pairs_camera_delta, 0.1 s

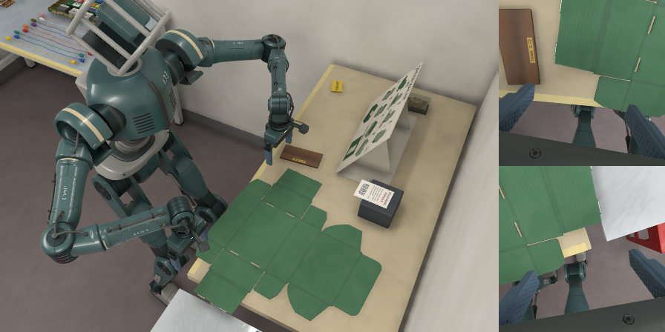R -168 250 1378, 4 64 76, -57 64 -51, 110. L 101 -53 1618, 4 65 75, -58 63 -52, 110. Base. Camera 1361, -4 -64 -77

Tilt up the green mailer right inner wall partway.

R: position x=+0 y=-1 z=+0 rotation rx=+0.0 ry=+0.0 rz=+0.0 | L: position x=+0 y=-1 z=+0 | base forward=+37 left=-17 turn_left=+2.8
